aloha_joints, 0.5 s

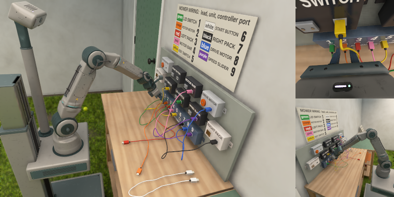R joints -17 23 2 101 -41 20 52, 677 157 929, 67 0 -74, 1 -100 1, 30. Torso joints 375. Base. Camera 198 -908 1562, 29 83 -48, 95 -29 7
[-0.301, 0.398, 0.028, 1.770, -0.715, 0.344, 0.911, 0.27, 0.375, 0.000, 0.000, 0.000]

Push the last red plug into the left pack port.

[-0.413, 0.096, 0.006, 1.969, -0.772, 0.613, 1.186, 0.27, 0.375, 0.000, 0.000, 0.000]
